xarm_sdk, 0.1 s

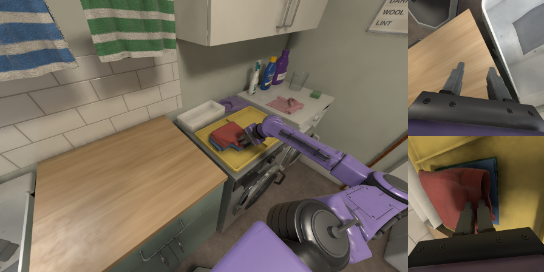R 430 -549 50, 57 0 -82, -82 1 -57, 12. L 440 255 193, 0 0 -100, 63 78 0, 45. Base. Head -38 42. Camera 116 -51 579, 59 -46 -67, -62 -79 0
right.set_servo_cartesian([429.8, -549.0, 50.0, -145.0, 0.3, -90.4])
right.set_gripper_position(113)
left.set_servo_cartesian([439.8, 255.4, 192.8, 179.9, 0.1, 141.2])
left.set_gripper_position(408)
base.move(0.0, 0.0, 0.0)
head.move(-38.0, 42.0)

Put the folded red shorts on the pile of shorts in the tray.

right.set_servo_cartesian([428.7, -545.7, 84.7, -144.3, 0.4, -90.4])
right.set_gripper_position(114)
left.set_servo_cartesian([440.0, 255.3, 192.8, 179.9, 0.1, 141.2])
base.move(0.1, 0.0, 0.0)
head.move(-37.9, 42.0)
